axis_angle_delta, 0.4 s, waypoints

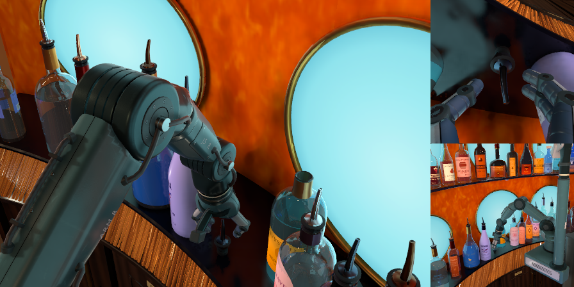R 564 83 69, 25 14 -96, -49 87 0, 42, tips 0 -28 122, 10 28 123, -10 28 123. Camera 173 -410 706, 49 65 -57, 80 -60 0

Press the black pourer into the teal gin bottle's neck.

position: -0.1 0.0 -3.1; rotation: 0.13 -0.99 0.04 0.1; gripper: 4.2; thumb: 0.0 -0.1 0.0; index: 0.0 -0.1 0.0; middle: 0.0 -0.1 0.0
